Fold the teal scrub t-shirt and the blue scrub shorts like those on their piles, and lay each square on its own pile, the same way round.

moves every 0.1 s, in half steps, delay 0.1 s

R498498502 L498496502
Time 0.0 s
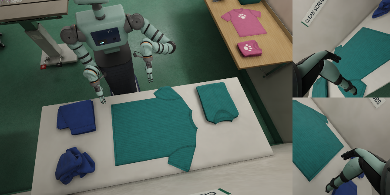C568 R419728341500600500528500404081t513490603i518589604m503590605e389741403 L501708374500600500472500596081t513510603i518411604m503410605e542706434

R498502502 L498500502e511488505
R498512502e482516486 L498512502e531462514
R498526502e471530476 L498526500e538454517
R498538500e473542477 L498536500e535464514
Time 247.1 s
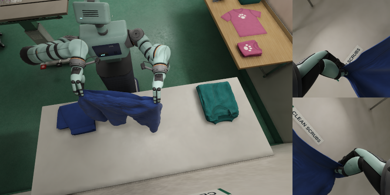C568 R426638307497576435506435424000t514531605i519542605m503537604e354639360 L509637299503576435507564576000t515469605i519457606m504463604e522684374

hold
hold
hold
hold
hold
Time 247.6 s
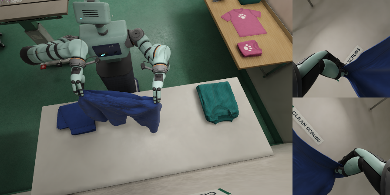C568 R426638307497576435506435424000t514531605i519542605m503537604e354639360 L509637299503576435507564576000t515469605i519457606m504463604e522684374

hold
hold
hold
hold
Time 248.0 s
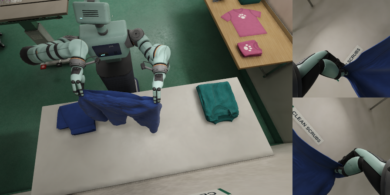C568 R426638307497576435506435424000t514531605i519542605m503537604e354639360 L509637299503576435507564576000t515469605i519457606m504463604e522684374

hold
hold
hold
hold
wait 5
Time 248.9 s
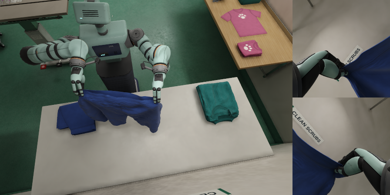C568 R426638307497576435506435424000t514531605i519542605m503537604e354639360 L509637299503576435507564576000t515469605i519457606m504463604e522684374

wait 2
R510498503500498500500 L510496503498500500500
R522498503500494498500 L522498501
R534498504498492498500 L536500500496500502500
R544500503498490498500 L546500500494500501500
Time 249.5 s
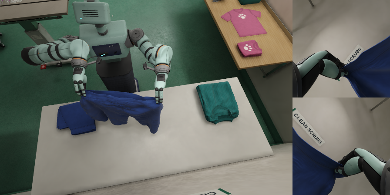C568 R430638306499576435508435424000t514531605i519542605m503537604e355639360 L512638298503576435507565576000t515469605i519457606m504463604e523684375

R550500502498488496500 L553500498494500501500
R554500503498488496500 L557500497492500501500
R554500504498488496500 L559500497492500501500
R554500504498486496500 L557500499492500501500
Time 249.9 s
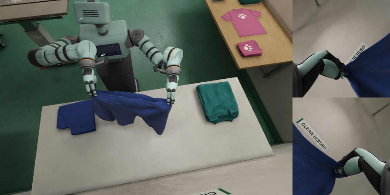C568 R442638306506575435512434426000t514531605i519542605m503537604e362640358 L525638297502572431507569572000t515469605i519457606m504463604e527687378

R554500503497486496500 L557500499492500501500
R552500502497486496500 L557500499494500501500
R552500502499486494500 L557500497494498501500
R552500502499486494500 L557500497492498501500
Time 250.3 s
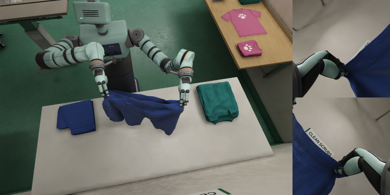C568 R455639306515574435518433428000t514531605i519542605m503537604e371642356 L538639296501569427506573568000t515469605i519457606m504463604e531687381

R552500502498486496500 L557500497492500499500
R554500503497486496500e536508500 L557498499492500499500
R554500503497486496500 L555498499492500501500
R552500504498486496500 L555500499492500501500
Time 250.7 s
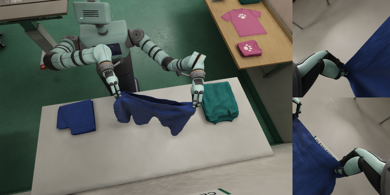C568 R470640306525573436524431431000t514531605i519542605m503537604e381645356 L554640294500564423505577564000t515469605i519457606m504463604e534686383

R552500504499488494500 L555500499492500501500
R552500502497488494500 L557498499492498501500
R546500502497488496500 L551498498494498499500
R540500501498488496500 L545498497494500499500
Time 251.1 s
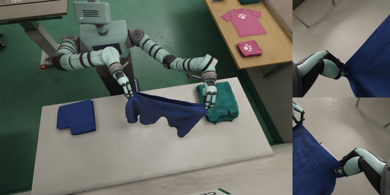C568 R482641306533571438527430434000t514531605i519542605m503537604e388647357 L565641293499560420505580560000t515469605i519457606m504463604e535682384

R532498502498490496500 L534498500
R522496503498494498500 L524496503496498500500
R507496505 L510496503
hold
